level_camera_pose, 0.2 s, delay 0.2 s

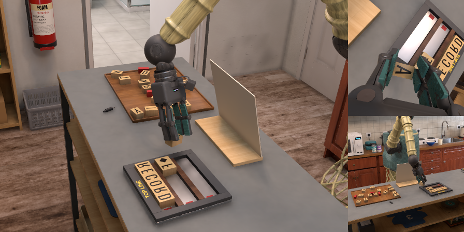R 36 655 1031, 24 90 -35, -70 -9 -71, 41. Base. Camera 752, 2 51 86, 100 -4 0
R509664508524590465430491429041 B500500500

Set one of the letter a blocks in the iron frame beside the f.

R508666484511590457413488453031
